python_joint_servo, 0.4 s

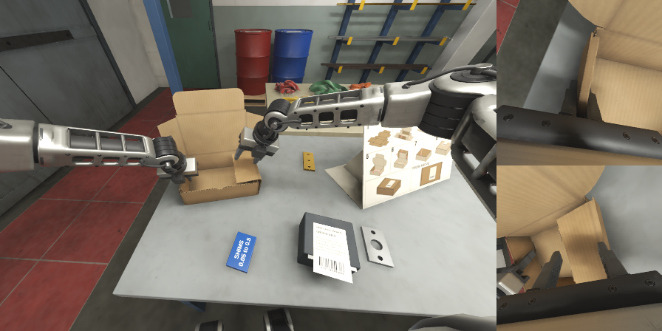R joints 96 31 -110 91 -93 46 -112, 540 -65 105, 32 34 -89, -3 -93 -36, 59. L joints 95 29 -124 90 -113 50 -104, 548 153 28, 41 2 -91, 1 -100 -1, 9. Torso joints 399. Base. Head -8 44. Camera 117 -11 477, 72 -10 -69, -14 -99 0
right.servo_j([1.671, 0.537, -1.927, 1.582, -1.615, 0.797, -1.961])
right.gripper.move(0.059)
left.servo_j([1.654, 0.498, -2.159, 1.565, -1.966, 0.869, -1.822])
left.gripper.move(0.009)
torso.move(0.399)
base.move(0.000, 0.000, 0.000)
head.move(-0.139, 0.766)

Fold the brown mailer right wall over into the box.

right.servo_j([1.688, 0.350, -2.008, 1.469, -1.701, 0.954, -1.887])
right.gripper.move(0.062)
left.servo_j([1.637, 0.492, -2.167, 1.555, -1.979, 0.841, -1.847])
left.gripper.move(0.000)
torso.move(0.398)
head.move(-0.140, 0.765)
